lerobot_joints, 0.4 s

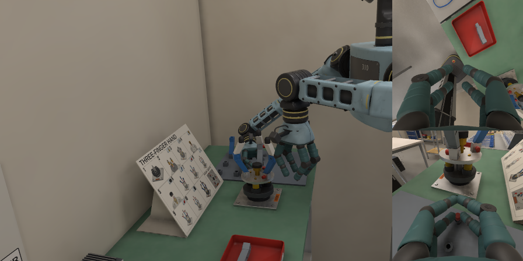R joints 37 54 -69 47 147 -82 -39, 423 -319 57, 0 89 -46, 100 1 2, 0, tips 19 -6 130, 19 5 130, -19 11 131, -19 -11 131. L joints 98 71 -92 127 -85 92 5, 384 249 290, 0 0 -100, 64 -77 0, 17, tips 19 17 131, 19 -16 131, -19 -16 131, -19 16 131. Torso joints 844. Base. Camera 585 1074 674, 5 -95 -29, -100 -2 -10
{"right_j1.pos": 37.3, "right_j2.pos": 53.9, "right_j3.pos": -69.2, "right_j4.pos": 46.9, "right_j5.pos": 146.5, "right_j6.pos": -81.7, "right_j7.pos": -38.7, "right_grip.pos": 0, "right_thumb_x.pos": 18.6, "right_thumb_y.pos": -5.7, "right_thumb_z.pos": 130.0, "right_index_x.pos": 18.6, "right_index_y.pos": 5.1, "right_index_z.pos": 130.0, "right_middle_x.pos": -18.6, "right_middle_y.pos": 11.4, "right_middle_z.pos": 131.5, "right_ring_x.pos": -18.6, "right_ring_y.pos": -11.0, "right_ring_z.pos": 131.1, "left_j1.pos": 97.7, "left_j2.pos": 70.8, "left_j3.pos": -92.5, "left_j4.pos": 126.5, "left_j5.pos": -85.2, "left_j6.pos": 92.0, "left_j7.pos": 5.4, "left_grip.pos": 15, "left_thumb_x.pos": 18.6, "left_thumb_y.pos": 16.6, "left_thumb_z.pos": 130.7, "left_index_x.pos": 18.6, "left_index_y.pos": -16.3, "left_index_z.pos": 131.2, "left_middle_x.pos": -18.6, "left_middle_y.pos": -15.9, "left_middle_z.pos": 130.7, "left_ring_x.pos": -18.6, "left_ring_y.pos": 16.2, "left_ring_z.pos": 131.4, "t1.pos": 844.0, "forward.pos": 0.0, "left.pos": 0.0, "turn_left.pos": 0.0}

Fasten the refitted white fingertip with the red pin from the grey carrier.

{"right_j1.pos": 36.4, "right_j2.pos": 57.7, "right_j3.pos": -67.0, "right_j4.pos": 53.4, "right_j5.pos": 145.9, "right_j6.pos": -80.4, "right_j7.pos": -35.7, "right_grip.pos": 0, "right_thumb_x.pos": 18.6, "right_thumb_y.pos": 4.1, "right_thumb_z.pos": 125.1, "right_index_x.pos": 18.6, "right_index_y.pos": -11.0, "right_index_z.pos": 121.0, "right_middle_x.pos": -18.6, "right_middle_y.pos": -8.7, "right_middle_z.pos": 121.6, "right_ring_x.pos": -18.6, "right_ring_y.pos": 8.6, "right_ring_z.pos": 121.2, "left_j1.pos": 97.6, "left_j2.pos": 70.8, "left_j3.pos": -92.5, "left_j4.pos": 126.6, "left_j5.pos": -85.3, "left_j6.pos": 92.0, "left_j7.pos": 5.5, "left_grip.pos": 15, "left_thumb_x.pos": 18.6, "left_thumb_y.pos": 16.6, "left_thumb_z.pos": 130.5, "left_index_x.pos": 18.6, "left_index_y.pos": -16.0, "left_index_z.pos": 130.6, "left_middle_x.pos": -18.6, "left_middle_y.pos": -16.8, "left_middle_z.pos": 130.9, "left_ring_x.pos": -18.6, "left_ring_y.pos": 16.1, "left_ring_z.pos": 131.5, "t1.pos": 844.3, "forward.pos": 0.0, "left.pos": 0.0, "turn_left.pos": 0.0}
